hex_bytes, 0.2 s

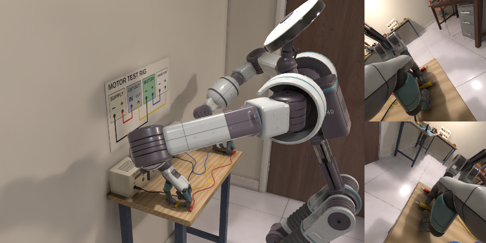R 217 933 1728, 0 100 1, 89 0 -46, 8, tips 24 38 133, 26 77 134, 9 54 93. L -19 933 1263, 2 100 -1, -90 2 44, 8, tips 24 -37 133, 26 -77 135, 9 -54 93. Base. Camera 931, 0 40 92, 100 0 0

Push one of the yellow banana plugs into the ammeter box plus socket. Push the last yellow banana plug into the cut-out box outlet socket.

800800800800800800F227F782F7F580D7B07F3800800800800800800800800800E928008008008007ED809800800800800800800
